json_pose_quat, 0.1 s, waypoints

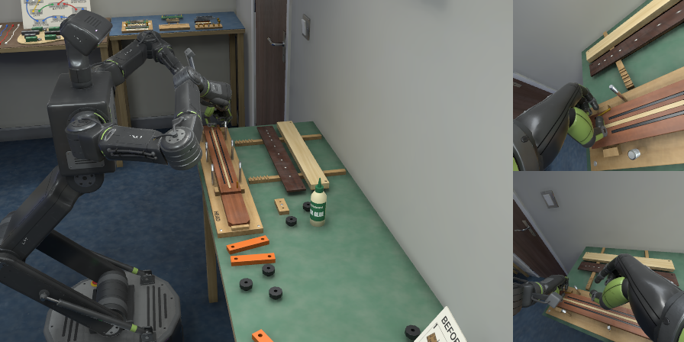R 437 27 232, -1 70 -71, 100 2 0, 7, tips 15 31 124, 16 62 125, 7 44 74, -10 41 66, -21 39 60. L 457 220 46, 0 1 -100, -98 -21 0, 6, tips 17 -32 106, 18 -62 108, 6 -44 74, -10 -40 66, -22 -39 60. Base. Camera 271 -1687 916, 15 86 -48, 99 -17 0
{"right": {"position": [0.437, 0.027, 0.232], "rotation": [0.272, -0.647, -0.660, -0.267], "gripper": 0.007, "thumb": [0.015, 0.031, 0.124], "index": [0.016, 0.062, 0.125], "middle": [0.007, 0.044, 0.074], "ring": [-0.010, 0.041, 0.066], "little": [-0.021, 0.039, 0.060]}, "left": {"position": [0.457, 0.220, 0.046], "rotation": [0.001, -0.776, 0.630, 0.002], "gripper": 0.006, "thumb": [0.017, -0.032, 0.106], "index": [0.018, -0.062, 0.108], "middle": [0.006, -0.044, 0.074], "ring": [-0.010, -0.040, 0.066], "little": [-0.022, -0.039, 0.060]}, "base": [0.000, 0.000, 0.000]}

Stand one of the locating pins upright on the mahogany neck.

{"right": {"position": [0.438, 0.028, 0.232], "rotation": [0.268, -0.648, -0.662, -0.263], "gripper": 0.006, "index": [0.015, 0.061, 0.125], "middle": [0.007, 0.044, 0.075]}, "left": {"position": [0.456, 0.220, 0.038], "rotation": [0.002, -0.777, 0.630, 0.002], "index": [0.018, -0.061, 0.108], "middle": [0.006, -0.044, 0.073], "little": [-0.021, -0.039, 0.059]}, "base": [0.000, 0.001, 0.000]}
